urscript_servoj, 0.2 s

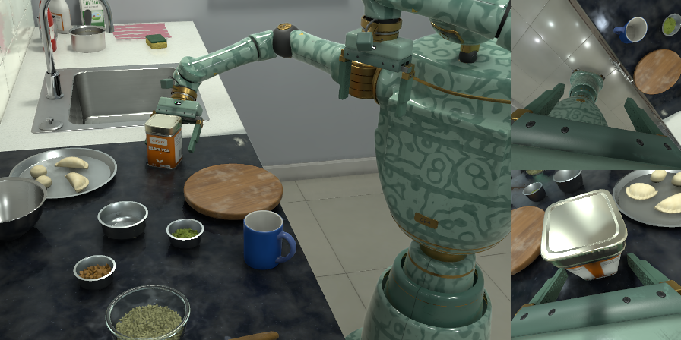R joints 95 108 -98 87 152 -58 -52, 408 -614 38, 67 31 -68, 42 -91 0, 110. L joints 146 1 -95 73 -89 124 -150, 410 -45 322, 0 0 -100, 0 -100 0, 110. Torso joints 258. Camera 1326 454 736, -67 -56 -48, -65 76 2
servoj([1.6607, 1.8890, -1.7060, 1.5215, 2.6558, -1.0060, -0.9106]) # right
rq_move(0) # right
servoj([2.5558, 0.0170, -1.6528, 1.2666, -1.5478, 2.1656, -2.6124]) # left
rq_move(0) # left
set_torso([0.258])

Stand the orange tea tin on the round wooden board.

servoj([1.6982, 1.8699, -1.7912, 1.5083, 2.7134, -0.9386, -1.0141]) # right
servoj([2.5557, 0.0175, -1.6527, 1.2675, -1.5477, 2.1656, -2.6121]) # left
